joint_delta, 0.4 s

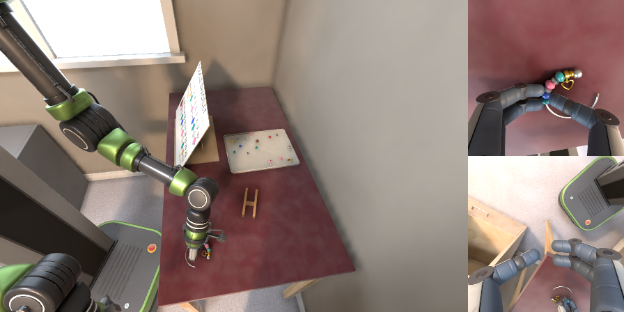R joints -17 -18 113 -32 -71 -123, 393 -181 90, 0 0 -100, -82 57 0, 16, tips 0 -17 130, 12 16 130, -12 16 130. L joints -12 12 68 38 -78 89, 507 69 1, 0 6 -100, -10 -99 -6, 6, tips 0 12 129, 12 -11 130, -12 -10 130. Torso joints 727. Base. Camera 641 -142 732, -12 63 -77, 98 21 2

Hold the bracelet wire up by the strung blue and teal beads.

R500500500500500500499t500500500i500500500m500500500 L497557420484408336494t500496498i500504498m500504498 B500500500
